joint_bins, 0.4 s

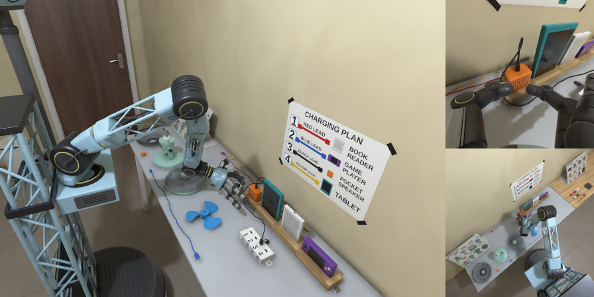R joints 29 58 31 129 -155 80 -115, 740 -123 106, 81 -45 -38, -48 -88 2, 22, tips 0 -24 158, 30 125 157, 0 22 160, -30 124 157. Torso joints 500. Base. Camera 206 -1011 940, 36 78 -52, 91 -41 2

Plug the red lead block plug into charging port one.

132 117 139 139 138 124 138 43 128 126 128 128 128 128 128 130 128 128 128 128 128 128 128 128
